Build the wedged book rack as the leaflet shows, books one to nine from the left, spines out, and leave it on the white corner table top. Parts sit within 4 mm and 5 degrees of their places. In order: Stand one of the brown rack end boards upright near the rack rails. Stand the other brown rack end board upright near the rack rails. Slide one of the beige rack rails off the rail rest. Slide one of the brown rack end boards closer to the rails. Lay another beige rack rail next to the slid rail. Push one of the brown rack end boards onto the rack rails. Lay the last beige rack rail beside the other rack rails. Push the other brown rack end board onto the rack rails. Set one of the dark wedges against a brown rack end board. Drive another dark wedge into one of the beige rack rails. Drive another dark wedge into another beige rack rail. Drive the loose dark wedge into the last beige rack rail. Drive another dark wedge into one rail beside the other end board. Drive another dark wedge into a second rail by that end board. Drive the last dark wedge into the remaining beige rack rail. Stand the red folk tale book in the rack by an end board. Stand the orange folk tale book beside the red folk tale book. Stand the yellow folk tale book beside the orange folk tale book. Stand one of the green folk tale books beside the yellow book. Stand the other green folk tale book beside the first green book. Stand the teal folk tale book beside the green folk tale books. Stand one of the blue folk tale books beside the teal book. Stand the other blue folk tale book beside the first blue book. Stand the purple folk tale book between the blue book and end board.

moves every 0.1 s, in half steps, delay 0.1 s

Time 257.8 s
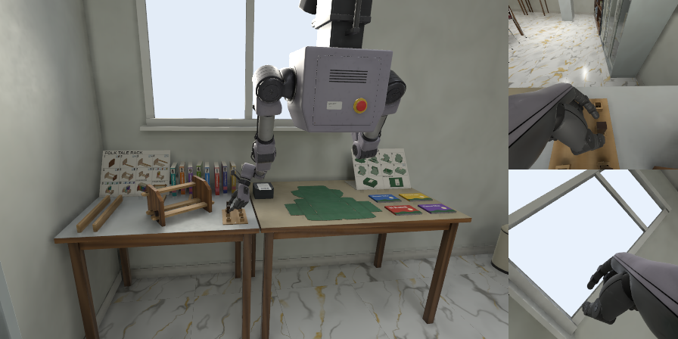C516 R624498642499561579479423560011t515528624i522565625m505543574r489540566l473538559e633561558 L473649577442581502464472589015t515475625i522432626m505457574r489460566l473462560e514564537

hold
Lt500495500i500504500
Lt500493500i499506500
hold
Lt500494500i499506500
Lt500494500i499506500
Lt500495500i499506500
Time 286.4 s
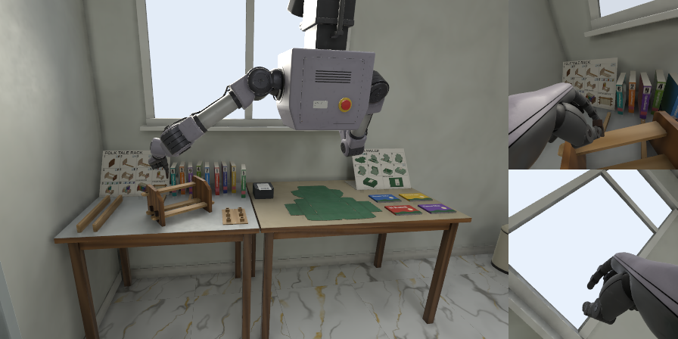C516 R612498654497561579478423559011t515528624i522565625m505543574r489540566l473538559e623561570 L386600586520588542576513437000t515462624i521442625m505455563r488457556l472460551e434541481

L500502500
hold
hold
hold
L500500500 B501505503
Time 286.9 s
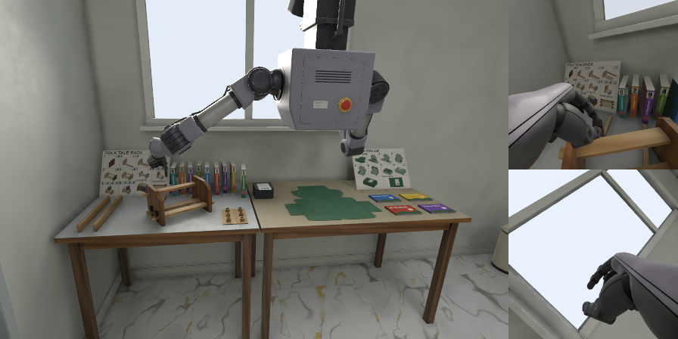C516 R612498654497561579478423559011t515528624i522565625m505543574r489540566l473538559e623561570 L385600586519588543577514437000t515462624i521442625m505455563r488457556l472460551e435541481

B502517510
B503532519
L492496498 B503542525
B503542524
B503532518
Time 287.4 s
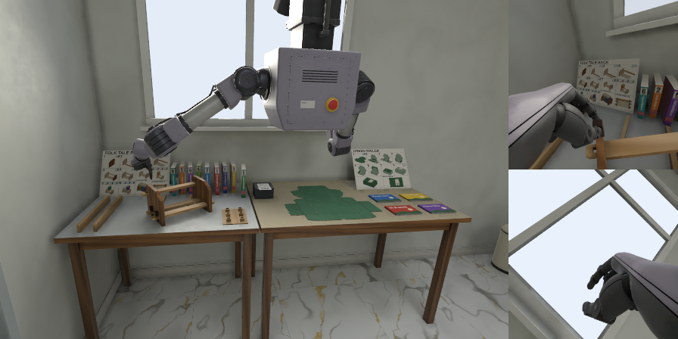C516 R584498655492561579474423558011t515528624i522565625m505543574r489540566l473538559e601561572 L363600572516588544581514443000t515462624i521442625m505455563r488457556l472460551e419541470

B502515509
hold
hold
hold
hold
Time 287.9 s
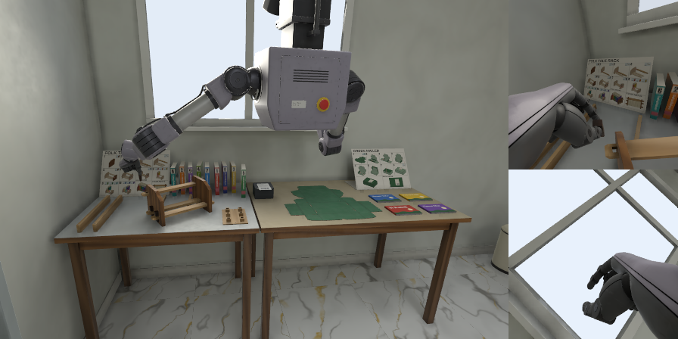C516 R578498655491561578473423557011t515528624i522565625m505543574r489540566l473538559e596561572 L358600569516588544582514444000t515462624i521442625m505455563r488457556l472460551e416541468

hold
hold
L504522500507498504500
L509548501515496507500
L518566505516494508500
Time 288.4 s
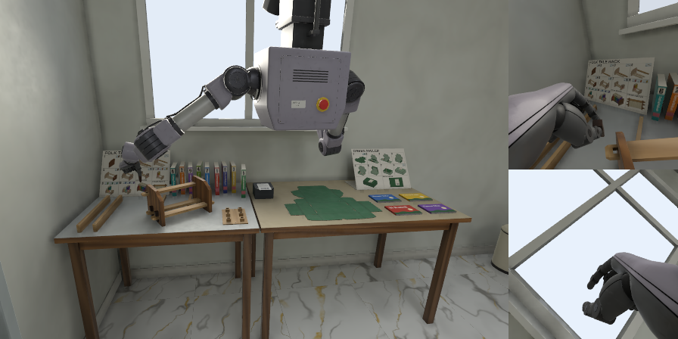C516 R578498655490561578473423557011t515528624i522565625m505543574r489540566l473538559e596561572 L359605569513586549582518446000t515462624i521442625m505455563r488457556l472460551e420547469

L520568510515494510500
L520550513510496506500
L517532514
L508516510
hold
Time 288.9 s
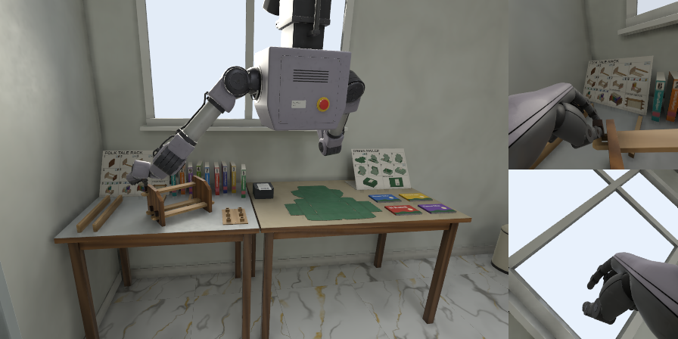C516 R578498655491561578473423557011t515528624i522565625m505543574r489540566l473538559e596561572 L363616572507583556583526450000t515462624i521442625m505455563r488457556l472460551e430558474

hold
hold
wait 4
L503500499
hold
hold
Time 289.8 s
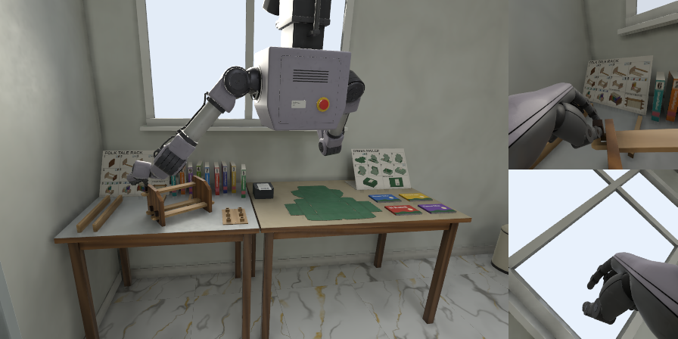C516 R578498655490561578473423557011t515528624i522565625m505543574r489540566l473538559e596561572 L363616572507583555583526450000t515462624i521442625m505455563r488457556l472460551e430558474

hold
L499504502499502497500
L502510501496502495500
L502508501
L503506499
L505504496
